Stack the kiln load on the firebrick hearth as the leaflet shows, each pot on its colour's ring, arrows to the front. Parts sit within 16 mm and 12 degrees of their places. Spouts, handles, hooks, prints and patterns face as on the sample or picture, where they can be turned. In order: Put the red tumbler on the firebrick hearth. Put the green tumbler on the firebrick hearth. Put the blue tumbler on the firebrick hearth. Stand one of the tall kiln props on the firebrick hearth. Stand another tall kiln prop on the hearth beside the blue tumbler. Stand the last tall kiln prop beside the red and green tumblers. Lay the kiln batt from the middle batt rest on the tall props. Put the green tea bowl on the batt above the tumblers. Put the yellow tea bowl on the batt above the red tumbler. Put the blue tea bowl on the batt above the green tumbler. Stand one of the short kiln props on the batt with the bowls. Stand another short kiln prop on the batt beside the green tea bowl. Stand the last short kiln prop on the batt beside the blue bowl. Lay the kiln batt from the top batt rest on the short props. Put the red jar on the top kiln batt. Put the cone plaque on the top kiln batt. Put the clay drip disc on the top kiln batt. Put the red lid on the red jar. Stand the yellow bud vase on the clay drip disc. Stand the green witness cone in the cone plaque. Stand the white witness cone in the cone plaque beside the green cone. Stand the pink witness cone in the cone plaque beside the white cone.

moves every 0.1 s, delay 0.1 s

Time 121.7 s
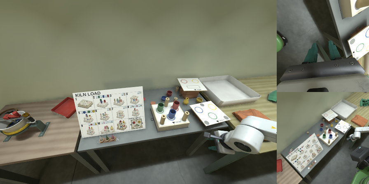C541 R601656313497594534526468591038e647554240

R474508520509534534500e497522488
R478504523509536536500e497522487
R482500526508537538500e495523488
R489497528508537539500e494524487
R498493528508538539500e494523487
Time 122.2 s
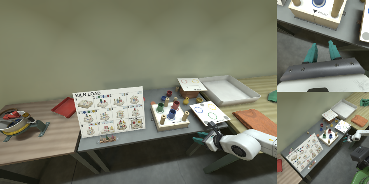C541 R591658326470575559588499547038e644566234

R505491527509537539500e493523487
R513489525509536539500e492523487
R520489522510535539500e491523488
R527489518511533537500
R531489514512530535500e490521489
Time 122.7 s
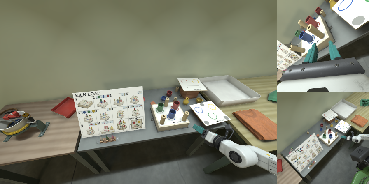C541 R599652338477541588578561492038e640578228

R534490509512528533500e490519490
R535492504512526530500e490518491
R535493499513523527500e490517491
R533495496513520524500e490516492
R531495494512518520500e491514494
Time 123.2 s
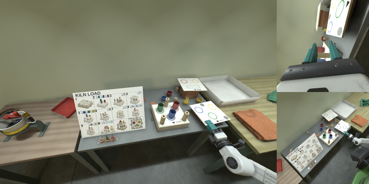C541 R617648340506514599528595485038e635586223

R526496493511515517500e492511495
R522497492510512514500e493510496
R518498492508510510500e495508497
R513499494506507508500e496506498
R508499496504505505500e497504499
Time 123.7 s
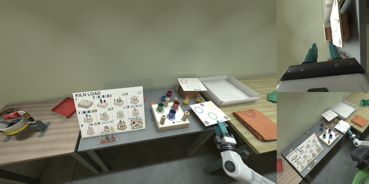C541 R628647336525501597502600498038e632591221

Re498502499
hold
R500500500
hold
hold
R500505500e497505500
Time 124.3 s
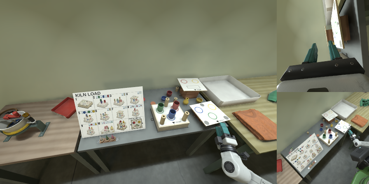C541 R629647336527500596500600500038e632592221

R500513501e491512500
R500526503e482521504
R501540505e476525515
R503541511e477521527
R506530519e482513533
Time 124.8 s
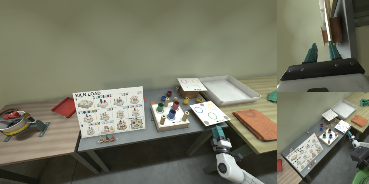C541 R630662339527500596500600500038e623601227

R508516526
R509506530
R509501532
R509500532
R507499527
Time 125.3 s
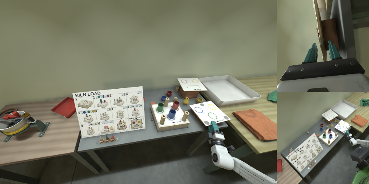C541 R634667353527500596500600500038e617602243

R505499519
R504500510500500500500
hold
hold
R500499500500500500462
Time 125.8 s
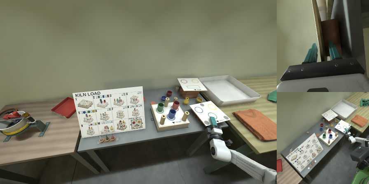C541 R636666360527500596500600500038e613602253

hold
hold
hold
hold
hold
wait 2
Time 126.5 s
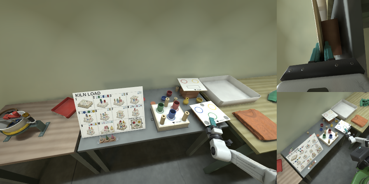C541 R636666360527500596500600500013e613602253

hold
hold
R500499499
R500496499
R500492500
R500486500
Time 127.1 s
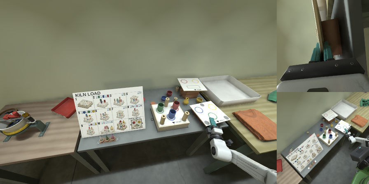C541 R636665360527502596500600498013e615601251

R500482500
R501481500
R500484500
R500488500
hold
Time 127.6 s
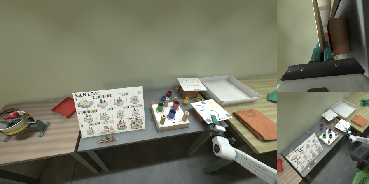C541 R636658360527502596500600498013e620598246

hold
hold
R499493499503500499500
R500488499504500499500
R501480500
R498475500504500500500
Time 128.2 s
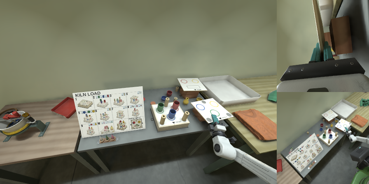C541 R636655360526500596500600500013e623597244

R488475499
R476479500503501499500
R467480500
R462480500
R459481499502501499500
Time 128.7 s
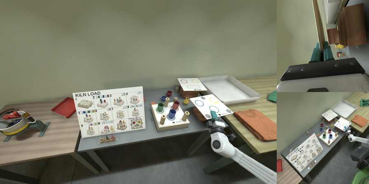C541 R625644360528499596500600501013e622600236

R458481499
R458482500503501500500
R459484500503501500500
R456488499502501499500
R456490499502501499500
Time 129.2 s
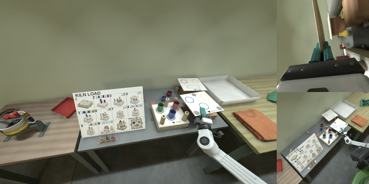C541 R603636360530499595500600501013e612609232

R455494500
R456497500502501500500
R455500499502501499500
R455501499502501499500
R456503499
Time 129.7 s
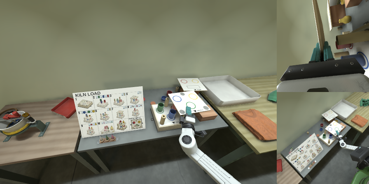C541 R579636360533499595501600501013e598617235

R458504499502501500500
R463504499e470510505
R470503499e475507504
R480502500502500499500e485504504
R488500500e492502504
